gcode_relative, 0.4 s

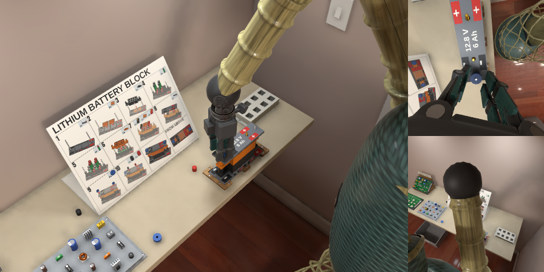R 544 -87 981, 0 -1 -100, -72 70 0, 33. Camera 238 683 1964, 28 -60 -75, -91 -42 0

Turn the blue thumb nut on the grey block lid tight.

G91 G1 X-0.1 Y-0.4 Z2.9 A0.5 B0.3 C46.6 S33.5
